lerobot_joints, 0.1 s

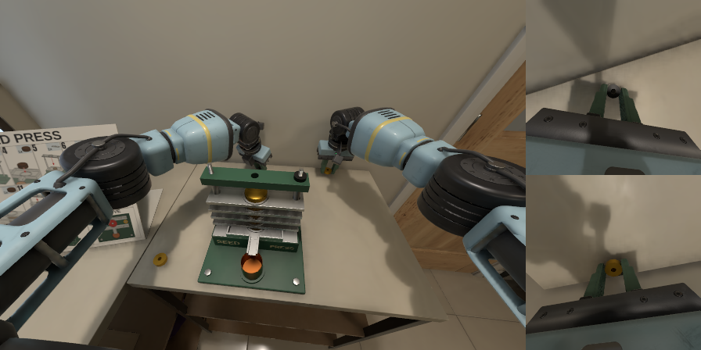R joints 115 10 -96 32 -89 78 -157, 721 -191 23, 13 0 -99, 0 100 0, 28. L joints 116 9 -99 50 91 -60 11, 717 61 23, 32 -19 -93, -51 -86 0, 23. Torso joints 399. Base. Head 5 42. Camera 201 7 450, 74 7 -67, 9 -100 0
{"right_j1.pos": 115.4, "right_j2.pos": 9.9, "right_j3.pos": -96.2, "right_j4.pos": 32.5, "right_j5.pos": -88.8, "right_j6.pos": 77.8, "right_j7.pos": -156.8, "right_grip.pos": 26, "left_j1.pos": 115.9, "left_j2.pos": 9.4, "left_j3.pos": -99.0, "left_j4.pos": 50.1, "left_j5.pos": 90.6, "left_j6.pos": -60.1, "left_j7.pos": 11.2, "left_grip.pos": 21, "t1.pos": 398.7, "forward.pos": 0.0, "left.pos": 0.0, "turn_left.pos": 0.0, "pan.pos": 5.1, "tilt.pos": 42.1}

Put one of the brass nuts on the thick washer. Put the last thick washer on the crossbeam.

{"right_j1.pos": 117.4, "right_j2.pos": 10.1, "right_j3.pos": -95.7, "right_j4.pos": 32.9, "right_j5.pos": -88.4, "right_j6.pos": 79.8, "right_j7.pos": -156.7, "right_grip.pos": 17, "left_j1.pos": 118.6, "left_j2.pos": 9.7, "left_j3.pos": -100.1, "left_j4.pos": 50.8, "left_j5.pos": 93.1, "left_j6.pos": -61.3, "left_j7.pos": 11.2, "left_grip.pos": 11, "t1.pos": 399.2, "forward.pos": -0.1, "left.pos": 0.0, "turn_left.pos": 0.0, "pan.pos": 5.1, "tilt.pos": 42.0}
